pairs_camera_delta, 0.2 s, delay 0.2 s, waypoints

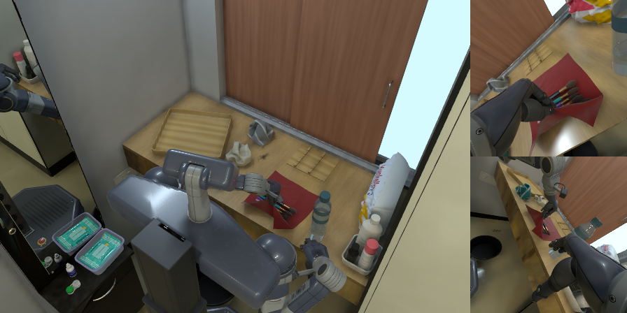R 249 368 1455, -1 54 84, -12 -84 53, 96, tips 15 -12 123, 21 106 124, 4 106 125, -13 107 122, -28 104 102. L 151 187 1713, 1 70 71, -63 55 -54, 0, tips 13 -44 125, 22 -51 126, 3 -51 125, -12 -47 122, -28 -49 109. Base. Camera 2235, -1 -70 -72

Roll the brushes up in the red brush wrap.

R: position x=+0 y=+0 z=+0 rotation rx=+0.4 ry=-0.5 rz=-0.2 | L: position x=+14 y=-9 z=+17 rotation rx=-8.5 ry=-4.5 rz=+4.6 thumb thumb_x=+6 thumb_y=-30 thumb_z=-14 index index_x=-4 index_y=+19 index_z=-8 middle middle_x=+2 middle_y=+8 middle_z=-4 ring ring_x=+0 ring_y=+0 ring_z=+0 little little_x=+0 little_y=-1 little_z=+0 | base forward=+0 left=+0 turn_left=+0.1
